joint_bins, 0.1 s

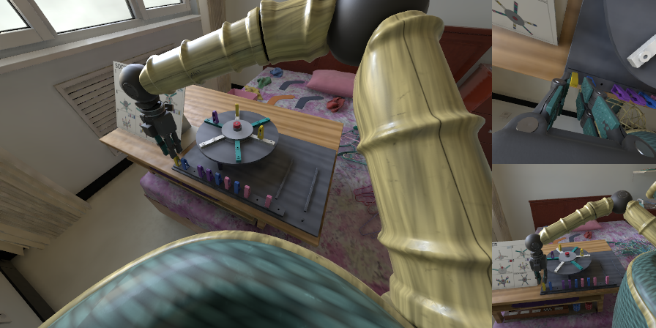R joints 123 -19 80 91 122 71 107, 414 436 109, 0 0 -100, -9 -100 0, 21. Torso joints 479. Camera 122 29 524, 60 25 -76, 38 -93 0

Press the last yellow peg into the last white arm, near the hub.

127 127 126 128 127 126 128 48 128
